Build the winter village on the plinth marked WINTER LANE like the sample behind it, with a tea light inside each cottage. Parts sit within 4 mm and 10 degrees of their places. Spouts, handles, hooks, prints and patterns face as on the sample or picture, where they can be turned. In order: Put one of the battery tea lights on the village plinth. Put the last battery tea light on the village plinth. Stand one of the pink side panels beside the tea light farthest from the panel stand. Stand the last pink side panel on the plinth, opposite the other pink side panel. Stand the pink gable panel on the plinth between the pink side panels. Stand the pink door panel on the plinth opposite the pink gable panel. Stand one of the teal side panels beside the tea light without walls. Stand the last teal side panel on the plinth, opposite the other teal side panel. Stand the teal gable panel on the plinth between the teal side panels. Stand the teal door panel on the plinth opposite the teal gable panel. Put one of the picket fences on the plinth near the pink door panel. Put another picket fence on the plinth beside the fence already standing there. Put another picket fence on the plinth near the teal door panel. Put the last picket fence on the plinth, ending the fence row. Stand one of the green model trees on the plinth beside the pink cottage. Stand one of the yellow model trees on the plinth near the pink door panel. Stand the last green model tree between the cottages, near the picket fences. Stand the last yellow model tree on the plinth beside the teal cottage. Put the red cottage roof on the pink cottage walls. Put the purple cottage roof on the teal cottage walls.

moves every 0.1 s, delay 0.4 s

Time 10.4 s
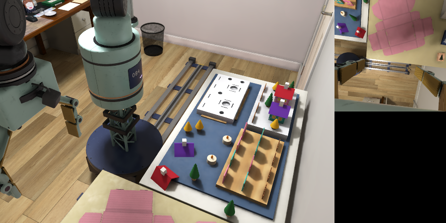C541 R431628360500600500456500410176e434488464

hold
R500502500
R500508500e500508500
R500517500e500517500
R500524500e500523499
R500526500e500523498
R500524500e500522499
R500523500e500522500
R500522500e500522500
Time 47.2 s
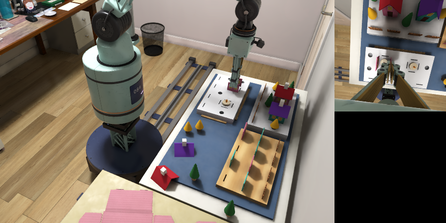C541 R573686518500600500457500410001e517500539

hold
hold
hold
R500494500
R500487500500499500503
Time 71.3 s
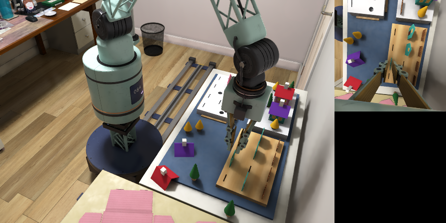C541 R556680418500600502589501454016e502515485

hold
R501504500
R501507500
R500512499
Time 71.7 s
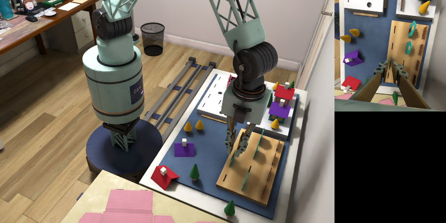C541 R556682418500600500589500454016e503516484

R500514500
R500513500
R500510500500500500484
R500505500
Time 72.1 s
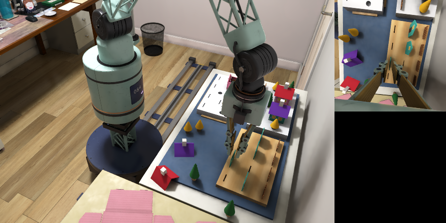C541 R556685418500600500589500454016e504517483

R500503500
hold
hold
hold
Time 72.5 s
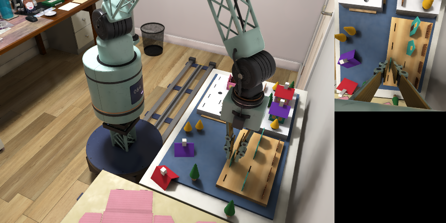C541 R556689418500600500589500454009e505519481

hold
R500495500
R500488501
R501479503500502500500
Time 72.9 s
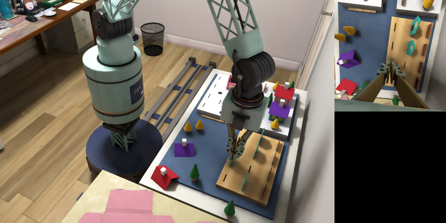C541 R556689418500600500589500454001e505519481

R501473508500504500500
R502470518500509500500
R503471529500515500500
R505477541500522501500
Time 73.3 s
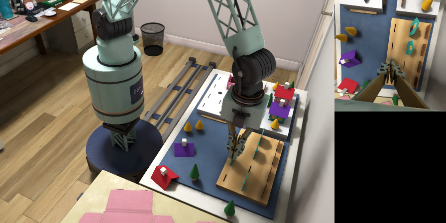C541 R556686418500600500589500454001e505518482

R507484551501526501500
R508492558502530501500
R508497562502532500500
R508500563502533500500
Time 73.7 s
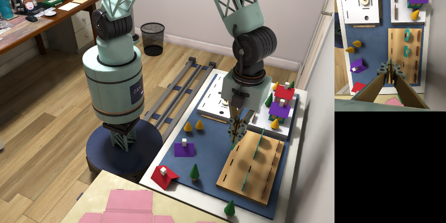C541 R557674427501600499580499440001e501510491

R508500563502533500500
R508501563503533499500
R507501562503533499500
R507500560503532499500
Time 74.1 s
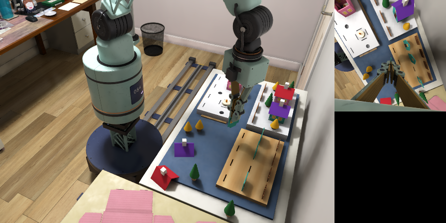C541 R560671451500600498547498411001e500502506

R508500560503531500500
R507504554503528500500
R506510545503523500500
R504517532503517500500
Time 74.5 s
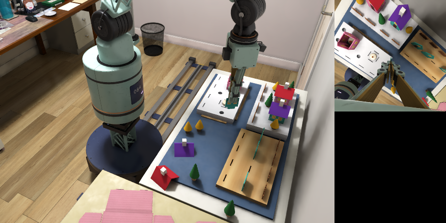C541 R562671476500600498500498400001e501496521

R502521520503511500500
R501522510502506499500
R501518503
R500511501
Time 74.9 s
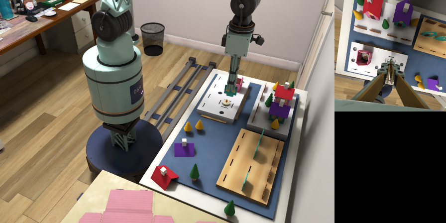C541 R565673497500600498464498407001e503494532

R500505500500500500500
hold
hold
hold
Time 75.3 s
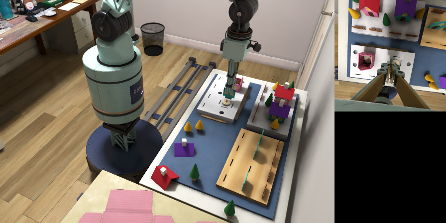C541 R565681501500600500457500410001e509497531

R501502500
R501504500
R500504500
R500503500
R500504500
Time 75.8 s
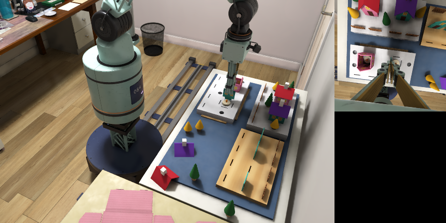C541 R565682501500600500457500410001e510498530

R500506500
R500506500
R500506500
R500506500
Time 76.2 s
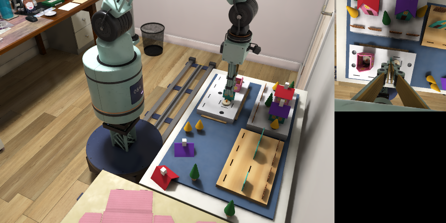C541 R565683501500600500457500410001e511498530

R500506500
R500506500
R500507499
hold
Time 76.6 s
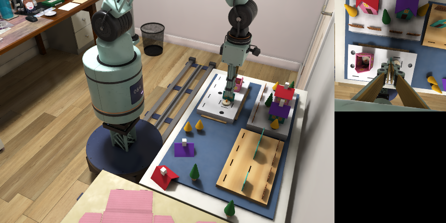C541 R565685501500600500457500410001e512499529

hold
R501504500500500500510
R501501500500500500507
R500500500
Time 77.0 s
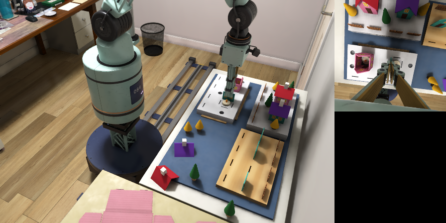C541 R565686501500600500457500410001e513499529

hold
hold
hold
R500500500
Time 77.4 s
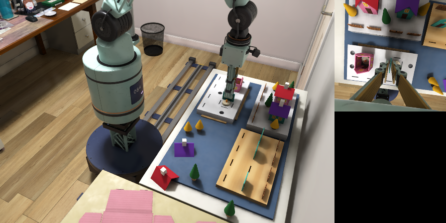C541 R565687501500600500457500410017e513500528

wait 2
R500494500
R500488499500500500503
R499481496500498500500
R500479490500496500500
R499480478500491501500
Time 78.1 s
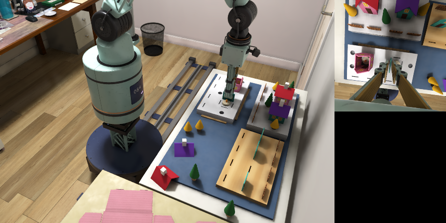C541 R565686501500600500457500410013e513500529

R499487466500486501500
R498494452500481501500
R497498443500477500500
R497501434499473500500
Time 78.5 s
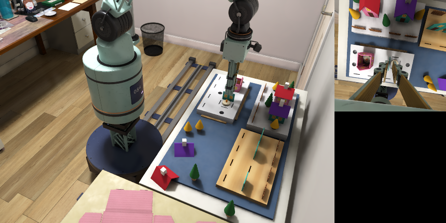C541 R565679499501600500459500409016e507496530

R497501430499471500500
R496500427498470500500
R496501426498470500500
R496501426497470500500
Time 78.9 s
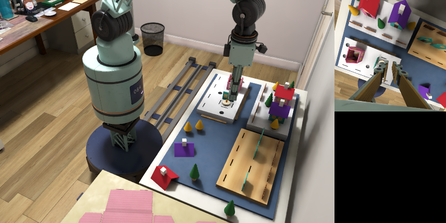C541 R565675481500600501484501401016e505498521

R497502426497471500500
R497501427497471500500
R497501428497471499500
R497502430497471499500
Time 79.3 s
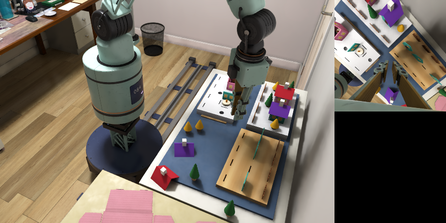C541 R563675452500600502526502404016e505504505

R497503435497473500500
R498507445497478500500
R498510455497482500500
R498512469497488499500
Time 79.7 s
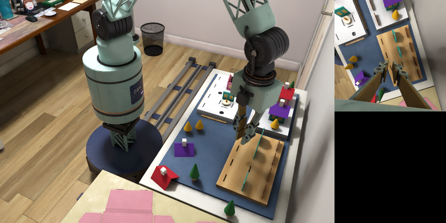C541 R563675422500600502564502423016e505514488

R500513481498492499500
R500511492
R500509497498499500500
R500504500
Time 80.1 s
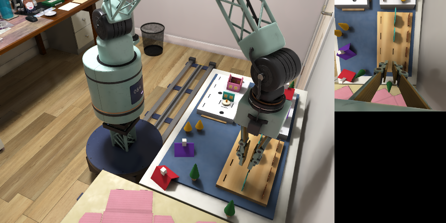C541 R562677399499600502585502448016e505524474

hold
hold
hold
R500503501
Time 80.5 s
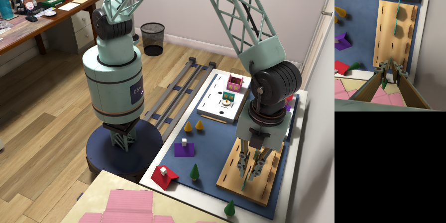C541 R561682394500600501589501454016e506528470

R500507501
R500512500
R500514500
R500513500
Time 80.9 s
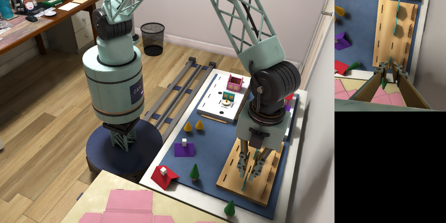C541 R562682394500600500589500454016e506528471

R500510500500500500484
R500505500
R500502500
hold
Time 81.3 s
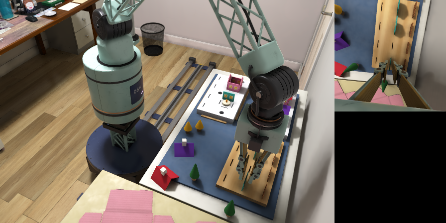C541 R562686394500600500589500454016e507530469

hold
hold
hold
R500494500
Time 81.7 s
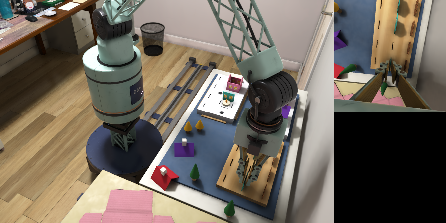C541 R562689394500600500589500454003e508531469

R500487501
R500478504500502500500
R500473509500505500500
R499470521500509500500
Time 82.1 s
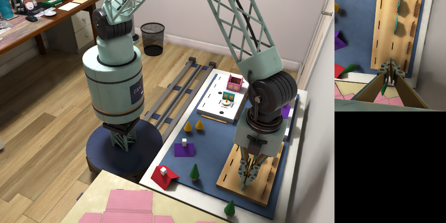C541 R562689394500600500589500454001e508531469

R500471533500515500500
R500479547500521501500
R500488556501525501500
R499495565502529501500
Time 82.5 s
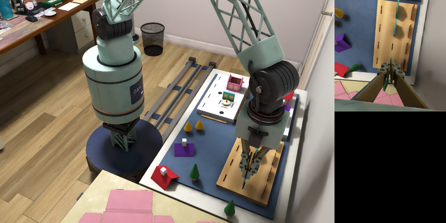C541 R562681395500600500587500451001e506526472

R500498569502531500500
R500500572503533500500
R499500573503533500500
R499500572503533500500
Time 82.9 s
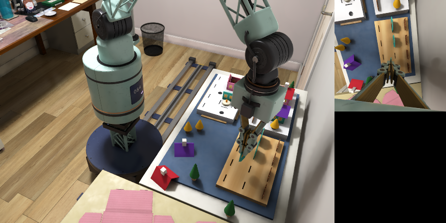C541 R561672416501600498567498425001e502511491

R500502572503533501500
R500505570503532501500
R500508567503530500500
R499512561503528500500
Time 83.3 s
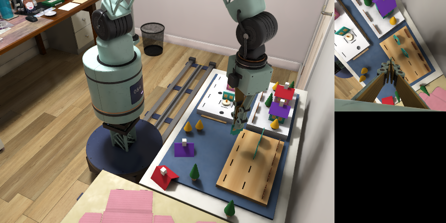C541 R561672442501600498531497405001e501504503

R499515552503524500500
R500517539503518500500
R500515526503512500500
R500512514502507500500
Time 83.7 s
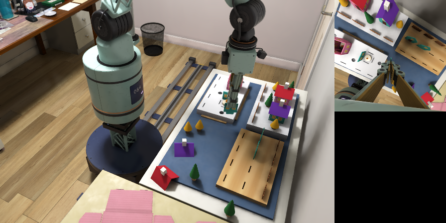C541 R560674471500600497485497401001e501497518

R501509505
R501505501
R500502500
hold
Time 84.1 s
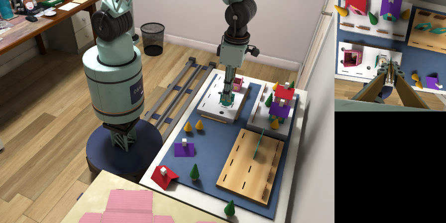C541 R560679488500600498459498409001e505497525

hold
R500502500
R500503500
R500504500
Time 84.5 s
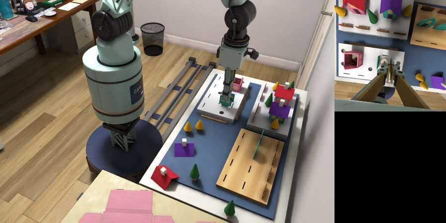C541 R560682490500600500457500410001e507498524

R500504500
R500505500
R500505500
R500505500
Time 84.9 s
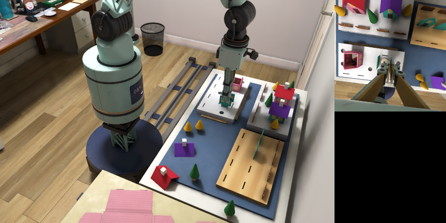C541 R560683490500600500457500410001e507498524

R500506500
R500507500
R500507500
R500506500
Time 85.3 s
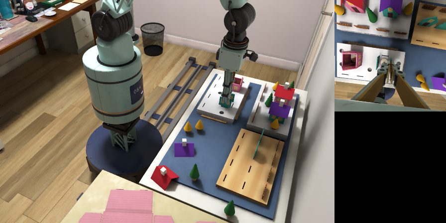C541 R560684490500600500457500410001e508499523

R500507500
R500507500501500500500
hold
hold
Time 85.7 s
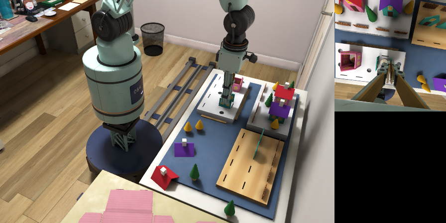C541 R560686490500600499457500410001e509500522

hold
R501504500500500500510
R501501500500500500507
hold
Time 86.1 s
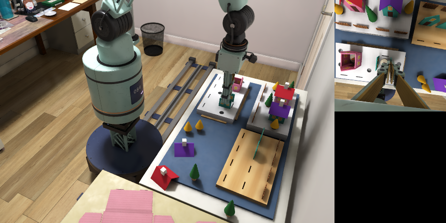C541 R560686490501600500457501410001e509500522

R500500500
hold
R500499500
hold
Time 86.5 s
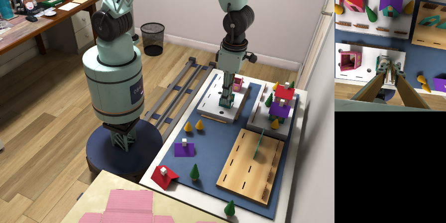C541 R560686490500600500457500410013e509500522

hold
hold
R500494500
R500488499500500500503
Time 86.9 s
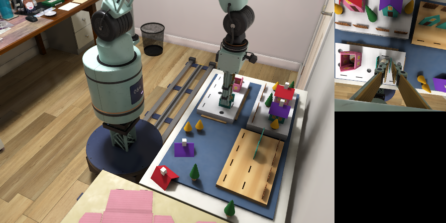C541 R560686490500600500457500410013e509500522

R501480496500497500500
R503477491500493500500
R505477481500486501500
R509482469500479501500
R513491458501472500500
